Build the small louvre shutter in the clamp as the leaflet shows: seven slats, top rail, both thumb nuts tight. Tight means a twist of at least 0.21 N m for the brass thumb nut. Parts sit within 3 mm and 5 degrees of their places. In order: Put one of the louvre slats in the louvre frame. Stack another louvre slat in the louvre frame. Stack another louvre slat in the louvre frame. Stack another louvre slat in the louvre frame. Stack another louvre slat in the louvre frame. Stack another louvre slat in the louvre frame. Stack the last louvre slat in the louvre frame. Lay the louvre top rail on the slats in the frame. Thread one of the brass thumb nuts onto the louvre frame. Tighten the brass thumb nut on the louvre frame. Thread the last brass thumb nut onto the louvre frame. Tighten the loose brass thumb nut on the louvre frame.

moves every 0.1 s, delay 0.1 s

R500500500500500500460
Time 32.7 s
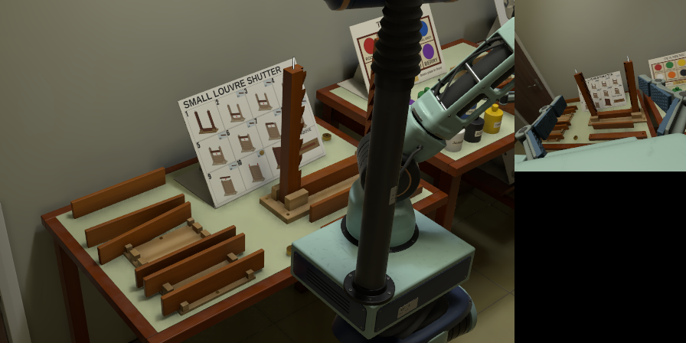C533 R624677612426507567567501574138e617616534

R495502499500498499460
R487506498499496498460
R473513497497491496460
R457520496496486494460
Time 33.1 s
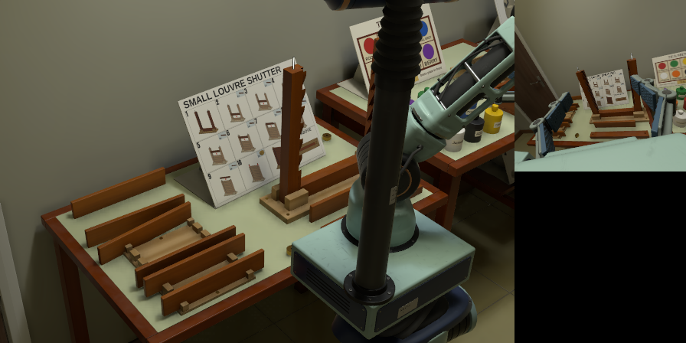C533 R620679611423509563563501577111e617615535

R448524495496483492460
R444526494496482491460
R443527494496482491460e488493514
R442527494497482490500e487493514
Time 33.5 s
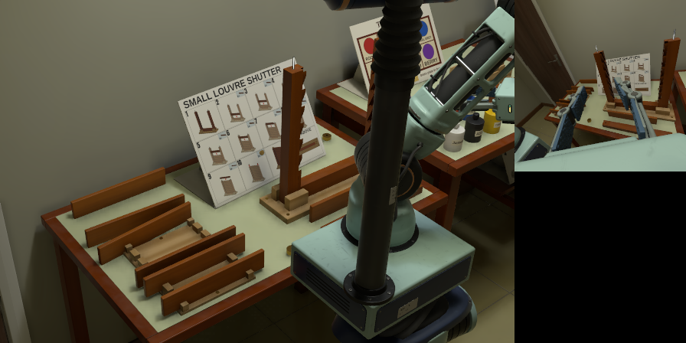C533 R598690610412521542543500590053e612612541

R442526494497482490500e485492516
R443526494498483490500
R442527494498483489500
R443526495499484489500
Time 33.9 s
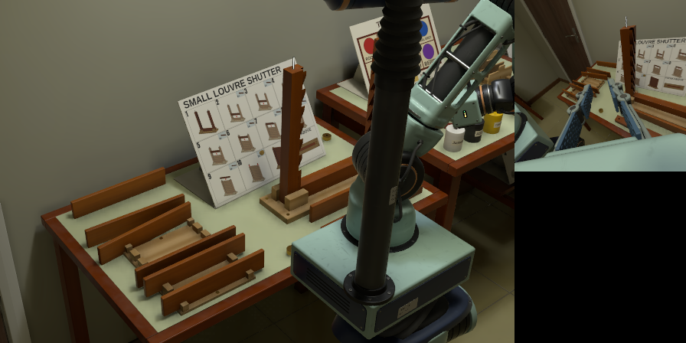C533 R572701607408535517518498598035e607610548

R444526495500485490500
R443527494500485490500e485497519
R443527494500486489500e485499521
R444528495501487489500
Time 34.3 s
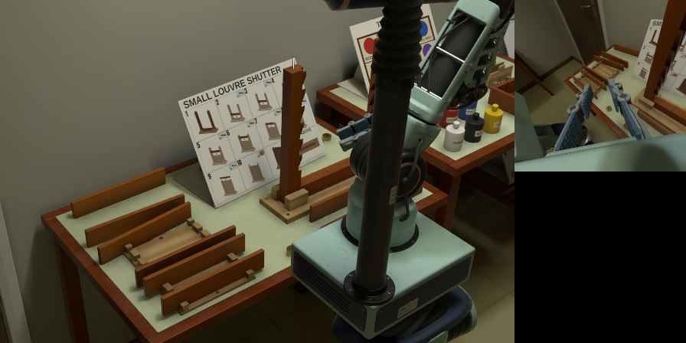C533 R547713605413549495494498600035e600608557

R446528495502487490500
R445528494502487491500
R445528494503489490500
R445529494503490490500
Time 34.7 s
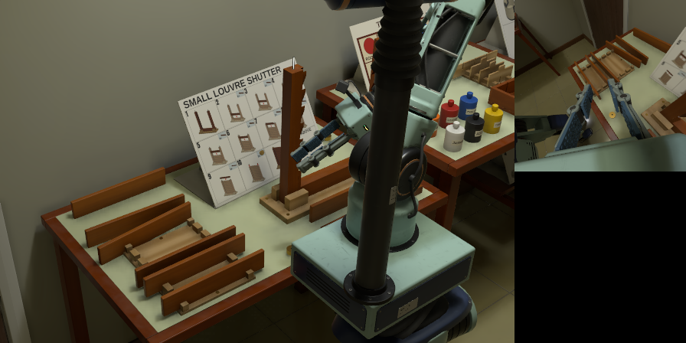C533 R523726603424561480473499596035e594609569

R446529493504490491500
R446530494504490491500e470515537
R446530493504490491500
R446530493505491492500
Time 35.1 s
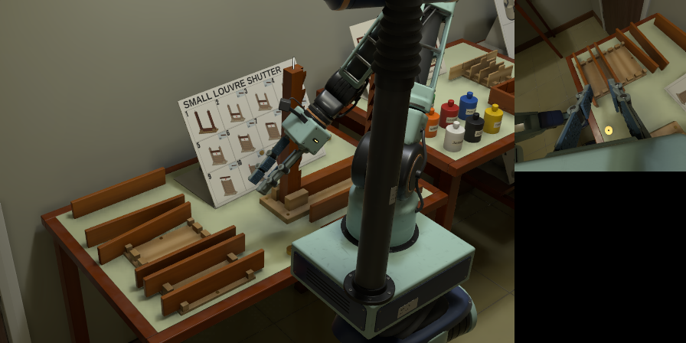C533 R499739600437572471458499591035e582615585

R446531493505491492500
R448531493505492492500
R452528494505493492500
R459524494504494494500
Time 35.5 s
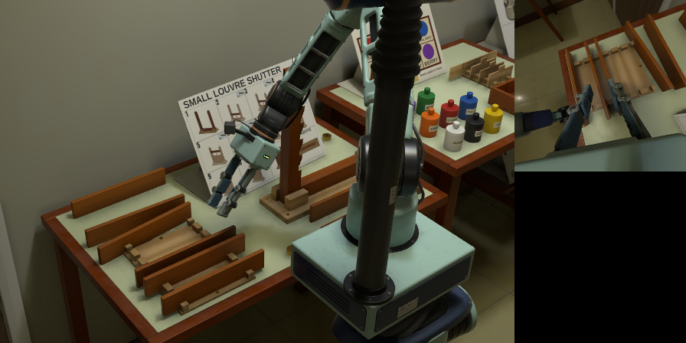C533 R476753596451581468445499583035e559622599

R470518496504496496500
R481512498503498497500
R490505499
R497502500
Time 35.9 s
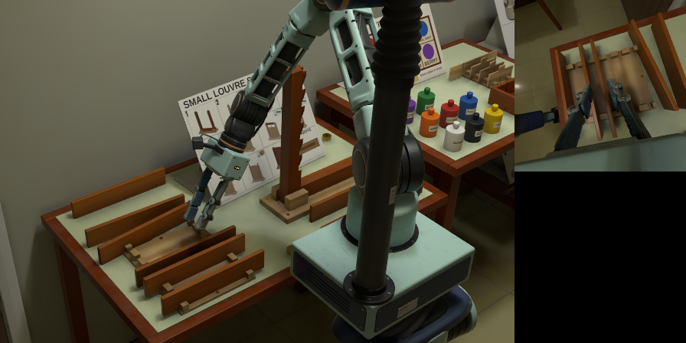C533 R464759595458585468440500580035e540627600

R500500500500500500500
hold
R500500500
R498502498
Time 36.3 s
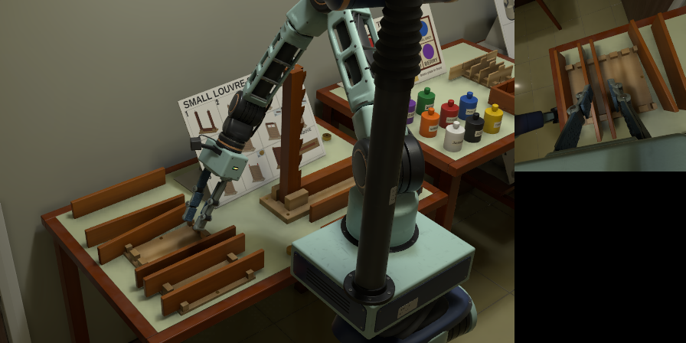C533 R464760595458585468440500580035e539627600

R494506495500500500486
R488511490
R482517486
R480522485
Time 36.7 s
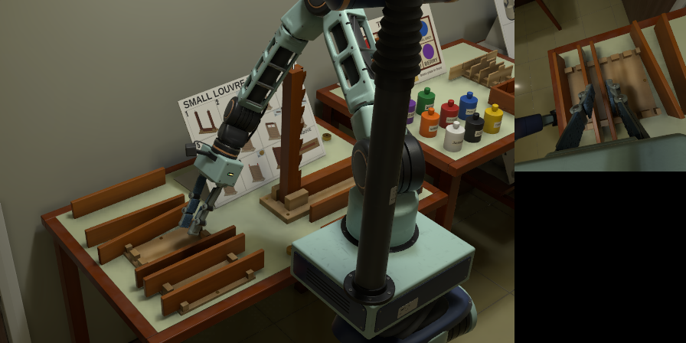C533 R460763592458585468440500580022e536629601

R482525486
R485525489
R489522491
R491518493
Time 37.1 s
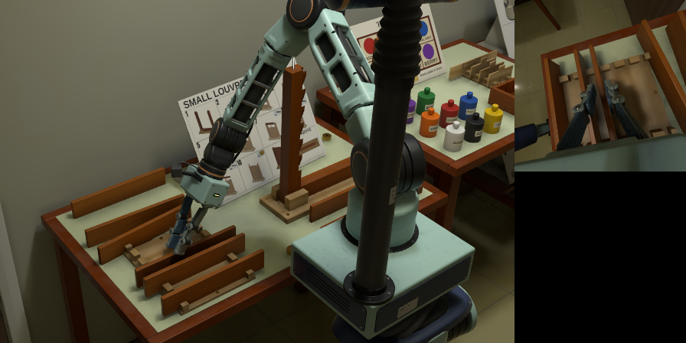C533 R453774586458585468440500580021e528638604

R494511495
R497506498
R499502500
hold
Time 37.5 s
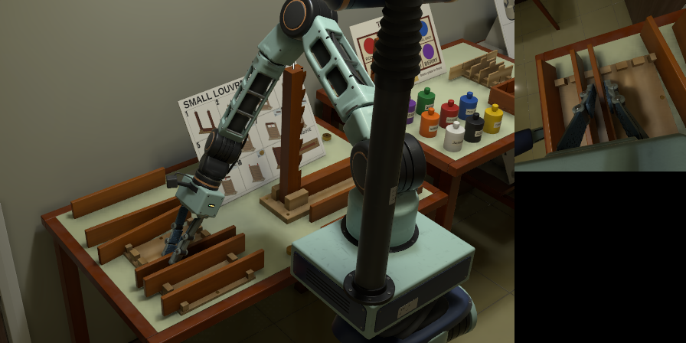C533 R450778584458585468440500580021e525643606

R500500500500499500479
hold
hold
hold
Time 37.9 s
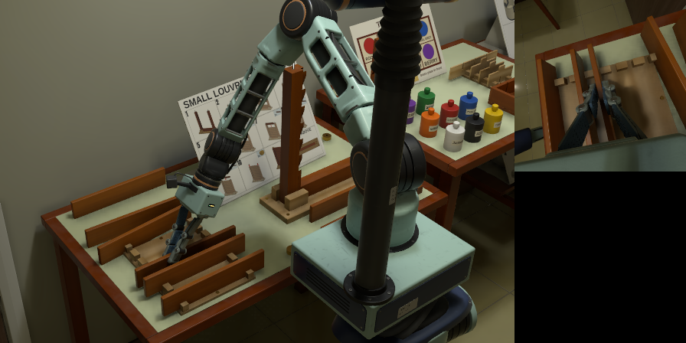C533 R450778584458585468439500579011e525644606

hold
hold
R500495500
R501489500
R504479503501500501500
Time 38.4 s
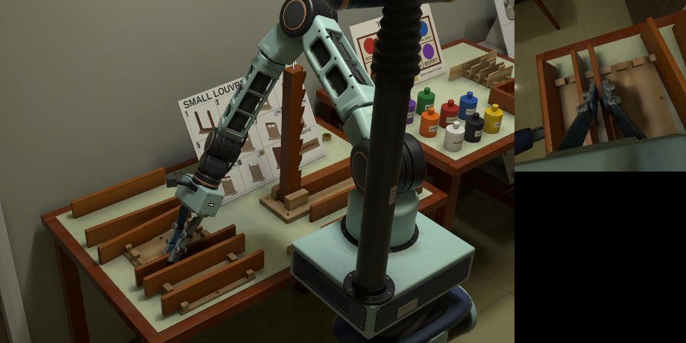C533 R450777584458585468439500579010e525643606

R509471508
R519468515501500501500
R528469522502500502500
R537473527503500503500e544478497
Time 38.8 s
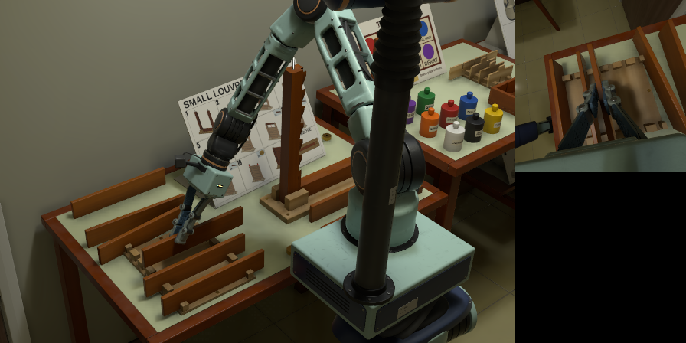C533 R456765589456585470439497580010e532633602

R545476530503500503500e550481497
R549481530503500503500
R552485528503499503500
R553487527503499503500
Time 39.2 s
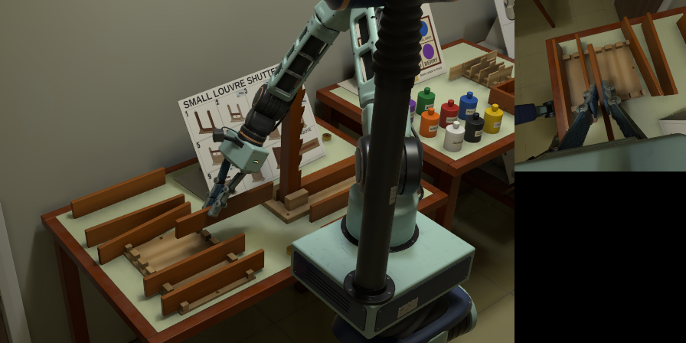C533 R476755602452584475440490579010e552624600

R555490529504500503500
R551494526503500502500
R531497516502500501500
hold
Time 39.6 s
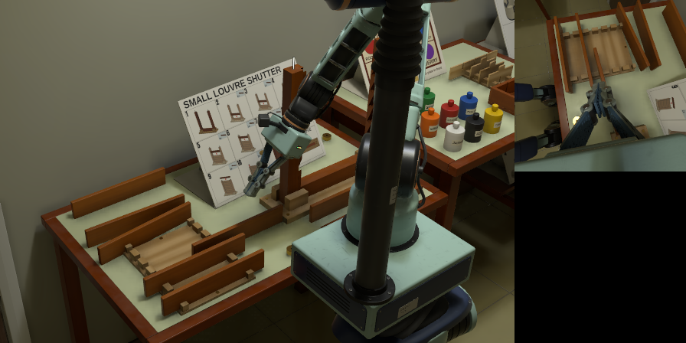C533 R499751613449583479441483579000e571621596

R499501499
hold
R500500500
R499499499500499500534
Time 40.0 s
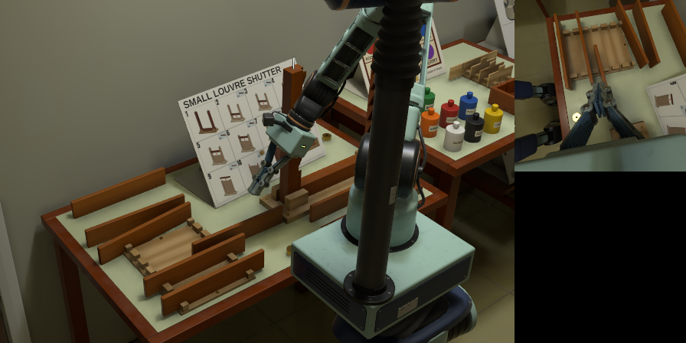C533 R499751613449583479440483578000e573620595

R498498496501495499500
R496496492503490497500
R492494487505483496500
R490493484505478495500
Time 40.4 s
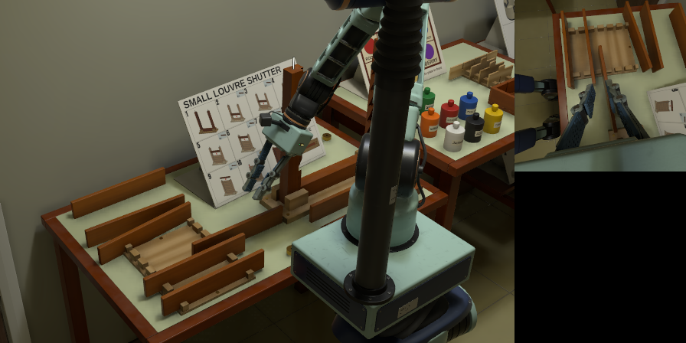C533 R498750611453585477432482571032e570619594

R490494484504475496500
R490495487504472497500
R491497490503472498500
R491499492502472498500
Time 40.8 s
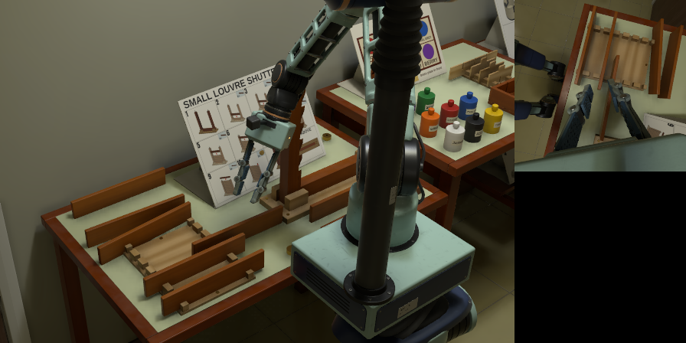C533 R494747604469589467409482538034e559616592

R492501494502473498500
R492501495502472498500
R492501496501473499500e483512510
R492503497501473499500e483514511
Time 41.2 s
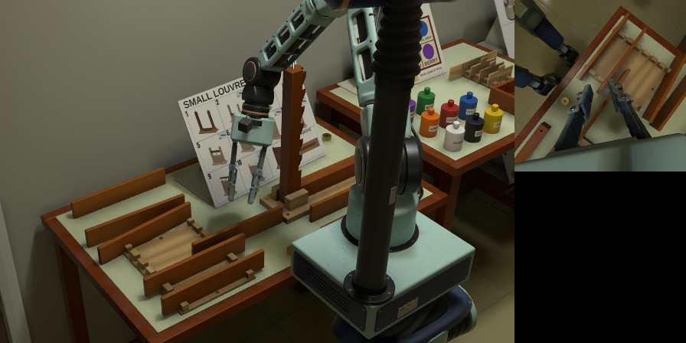C533 R490747602487591461401485497034e550619595

R493504499501473499500
R492504499501472499500
R493504500501472499500
R495505501501473498500
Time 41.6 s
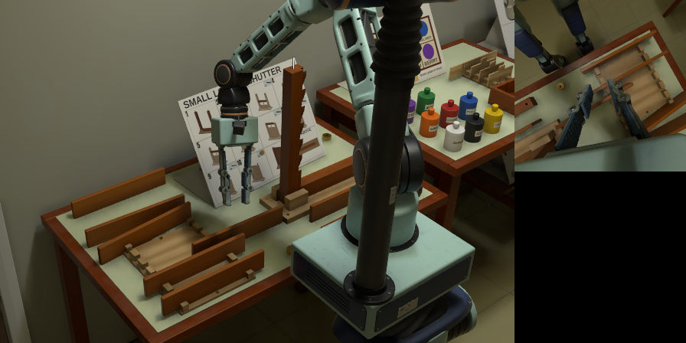C533 R487749601505591460411486457034e542625599

R495505502501473498500
R495506503501472498500
R496506503501472499500
R497506504501472499500
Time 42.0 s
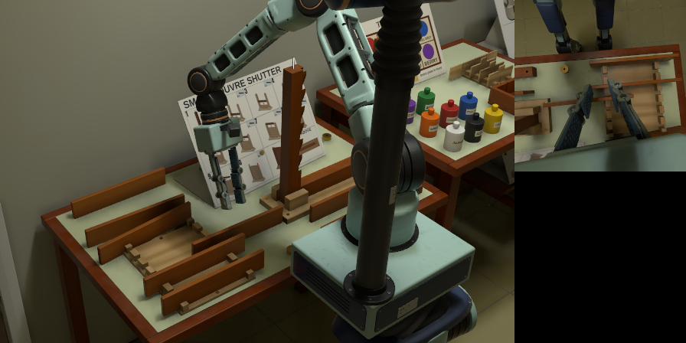C533 R485751603523591467435489425034e532630600

R497506504501473498500e483510500
R497506504502473498500e483509499
R498506505502472498500
R498506504502472498500
